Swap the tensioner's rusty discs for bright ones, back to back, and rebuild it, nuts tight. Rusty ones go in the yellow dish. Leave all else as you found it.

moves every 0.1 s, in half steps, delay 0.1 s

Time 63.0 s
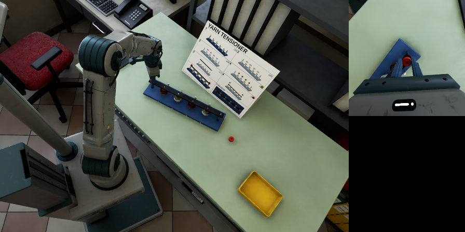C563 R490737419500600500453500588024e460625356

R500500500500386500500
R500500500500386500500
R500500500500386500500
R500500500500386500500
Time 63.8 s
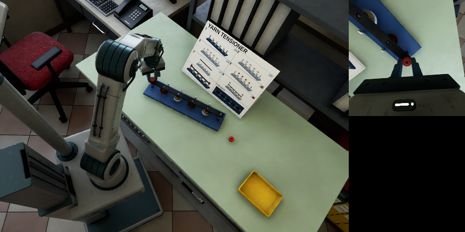C563 R491737419500600500417500444024e471625352

R498500500500386500500
R498500500500386500500
R498500500500386502500
R498500500500386502500
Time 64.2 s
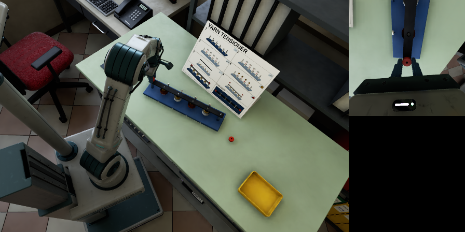C563 R491737419500600500487500401024e478626350

R498500500500386500500
R498500500500388500500e525506492
R498500500500388502500
R498500500500386502500
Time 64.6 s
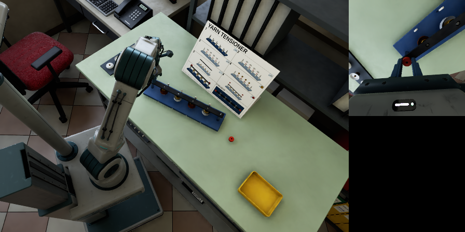C563 R491737420501600500564500424024e484627348

R498500500500386502500
R498500500502394502500
R498500500502432502500
R498500500500474502510
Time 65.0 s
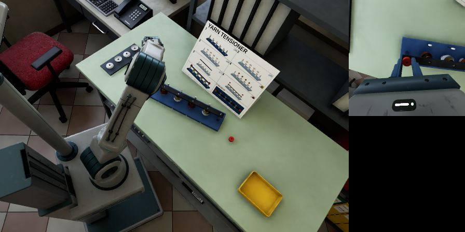C563 R491737420500600500599500484024e490630346

R498500500500496502509
hold
hold
R500500500500510500500
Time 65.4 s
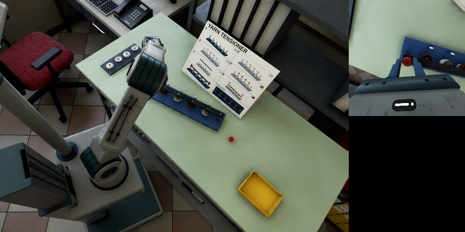C563 R490737420500600500599500486033e491630346

R500500500500548500500
R500500500500588500500
R500500498500608500500
R500500498498614500500
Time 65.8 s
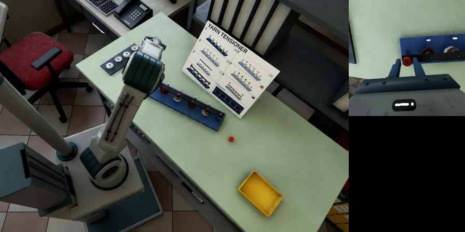C563 R490737419500600500578500437033e486628347

R500500500498614500500
R500500500500614498500
R500498500500614498500
R500498500500614500500
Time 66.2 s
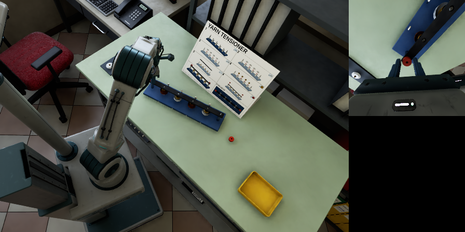C563 R490737419500600500504500400033e479626349

R502500500498612500500
R502500500498612500500
R500500500500614500500
R500500500500614500500
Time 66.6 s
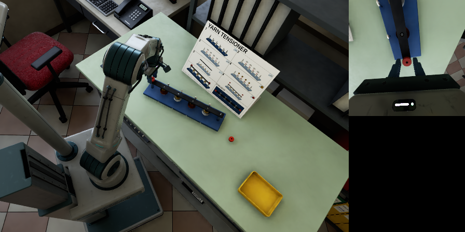C563 R491737420500600500429500430033e474625351

R500500498500614500500
R500500500500612500500
R500500500500612500500
R500500500498614500500
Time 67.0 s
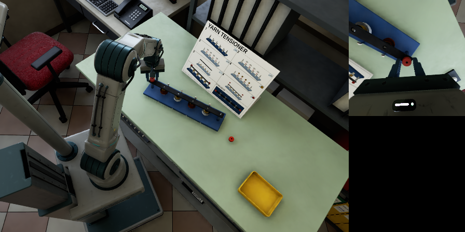C563 R491737420500600501400500506033e468625353

R500500500498614500500
R500500500500614500500
R500500498500614500500
R500498498500612500500
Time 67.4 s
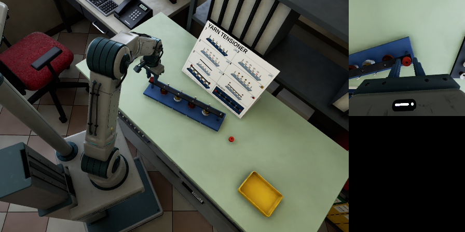C563 R491737420500600500438500578033e463625355

R500500500500612500500e467502513
R500500500500614500500
R500500500500614500500
R500500500500614500500
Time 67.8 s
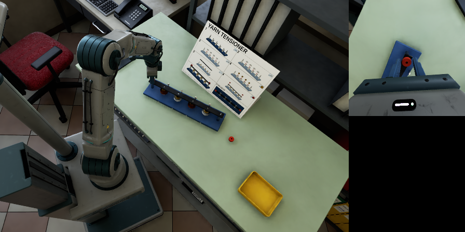C563 R490737420500600500516500599033e457626358

R500500500500612500500
R500500500500612500500
R502500498500614500500
R500500498498614500500
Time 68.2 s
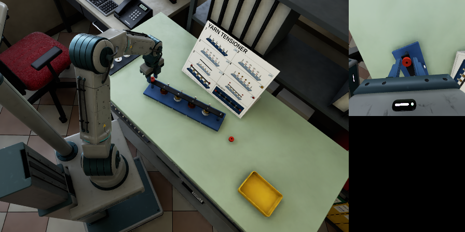C563 R491737419499600500584500554033e451627360

R500498500498612500500
R500498500500612498500
R500500500500614498500
R500500500500606500500e456518520
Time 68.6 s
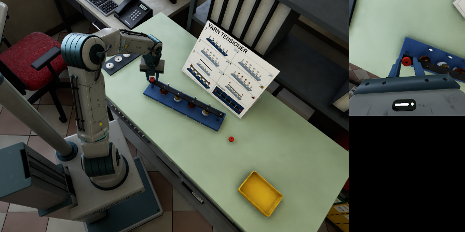C563 R490737419500600500596500473033e444629363

R500500500500566500500
R500500500500524500500
R502500498500504500500
R502500500500500500486
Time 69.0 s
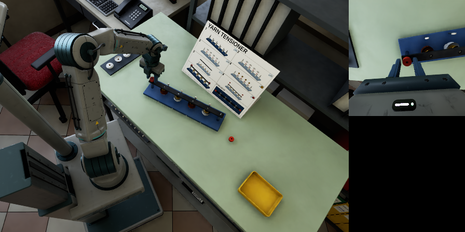C563 R491737419500600500584500446033e440631365

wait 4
R500500500500500500495
hold
hold
R500500498500452500500
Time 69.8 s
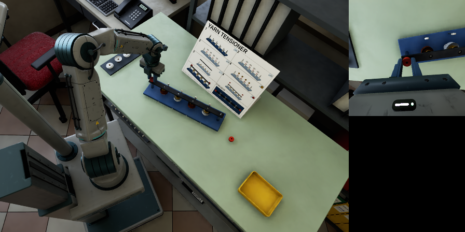C563 R491737420500600500584500446023e440631365

R500500498500406500500
R500500498500388500500
R500500498500388500500
R500500498500386500500
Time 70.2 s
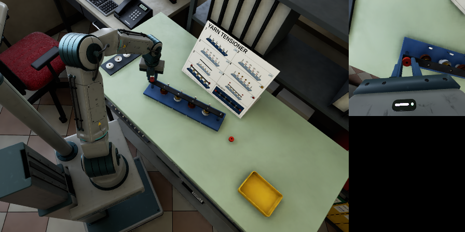C563 R490737420500600500600500508023e447628362

R500500498500386500500
R500500498500386500500
R500500498500386500500
R500500498500386500500
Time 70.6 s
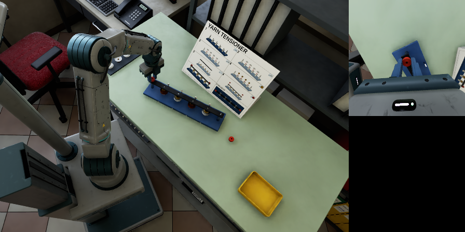C563 R490737420500600500561500579023e454626359

R502500500500388500500e523498492
R502500500500388500500
R502500500500386500500
R502500500500386500500
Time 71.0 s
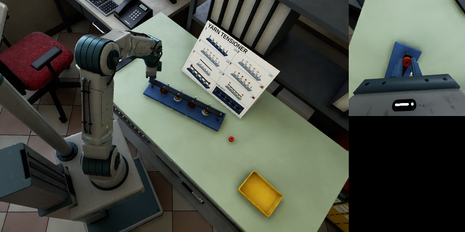C563 R490737419500600500482500598023e459625357

R502500500500386500500
R500500500500386500500
R500500500500388500500
R500500502500388500500
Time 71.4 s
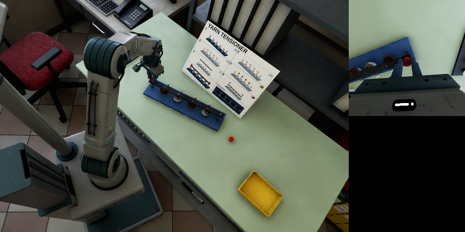C563 R490737419500600500415500552023e465625354

R500500502500386500500
R500500502500386500500
R500500502500386500500
R500500502500386500500e521502494
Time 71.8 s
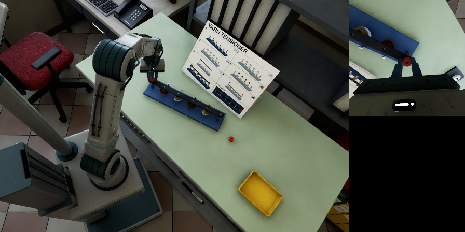C563 R491736419500600500404500472023e471625352

R500500502500386502500
R498500502500386502500
R498500502502388500500
R498500500502388502500
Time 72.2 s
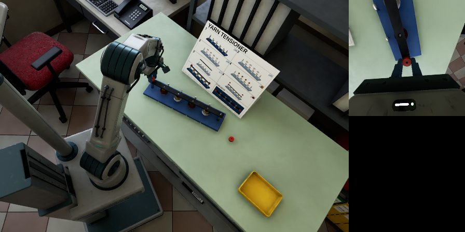C563 R491736419500600500457500410023e476626351

R498500500500386502500
R498500500500386502500
R498500500502386500500e525506492
R498500500502386500500
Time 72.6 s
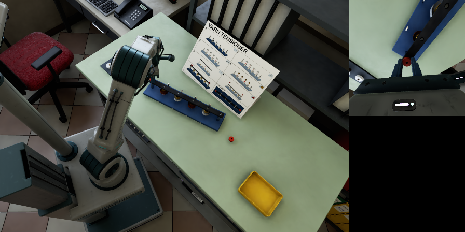C563 R491736420500600500538500408023e482627349

R498500500500386500500
R498500500500388502500
R498500498500394502500e549518487
R498496498500432502500
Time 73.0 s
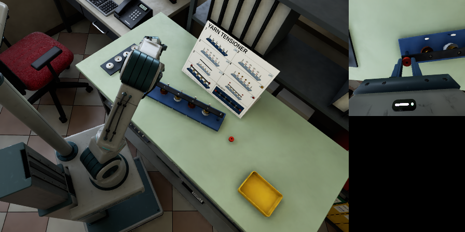C563 R491736420501600500594500466023e490629346

R498496500e525510492
R498496500e514506495
hold
hold
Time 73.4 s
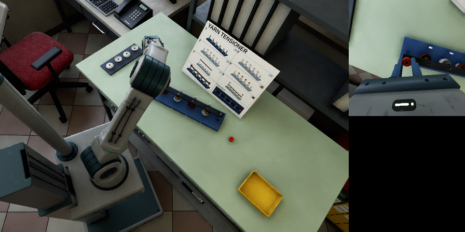C563 R491736420500600500599500485023e493631345

hold
R498488498500500500500
R498476498500504500500e503496486
R496470498500524500500e501494486
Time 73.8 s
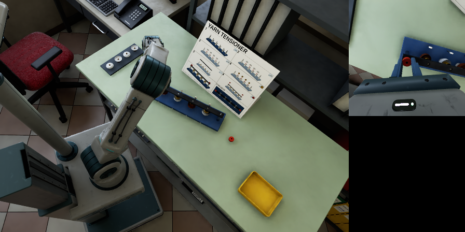C563 R491734420500600500599500485023e493630344

R492474497500548500500e487486491
R476492494500570500500
R459514488498586500500
R447534485498598500500e444484519
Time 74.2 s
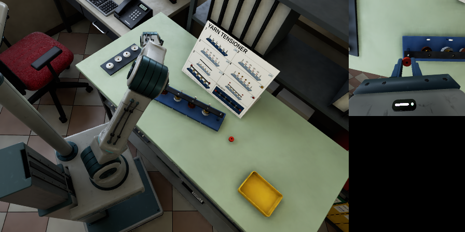C563 R487731418500600500585500448023e488627344

R443546483500602500500
R441550483500602498500
R446554481500604498500
R449558485500604500500
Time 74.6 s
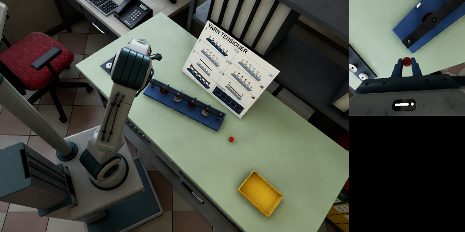C563 R475741415500600500527500404023e477625349

R457558486500600500500
R473550489500584500500
R486542495500564500500
R496534498500534500500
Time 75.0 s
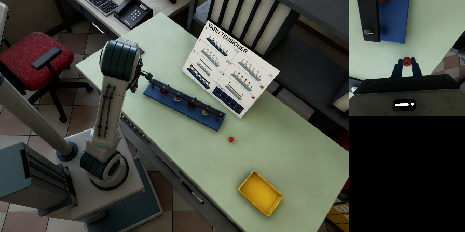C563 R467752413500600500461500408023e471627356

R498526500500512500519
hold
hold
hold
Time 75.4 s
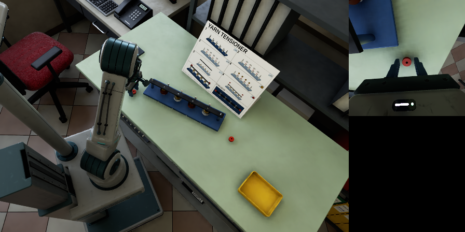C563 R467757413500600500452500412042e470629359

R500500498
hold
R500500500
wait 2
R500486500
R504470500
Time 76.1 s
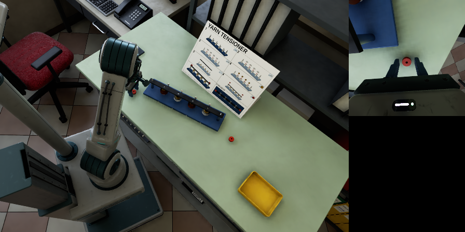C563 R467756413500600500452500412042e470628358

R516452496
R531442493
R555440487
R576446483
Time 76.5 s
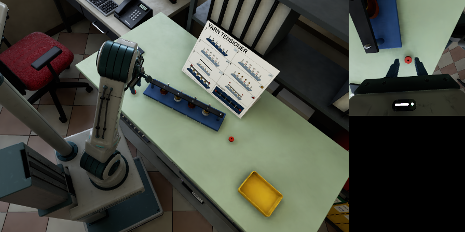C563 R473745411500600500452501412042e471624349

R588454480
R590460478
R592468478
R596474479
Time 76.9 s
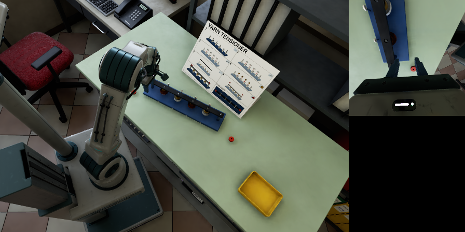C563 R492736406500600500452500412042e476621341

R599480477
R599484477
R599484477
R597486477
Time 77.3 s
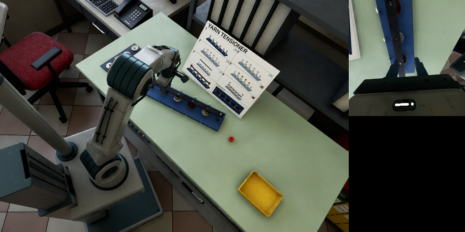C563 R513732402500600500452500412042e482622337

R592488478e528510497
R584492480
R560510485
R537528491
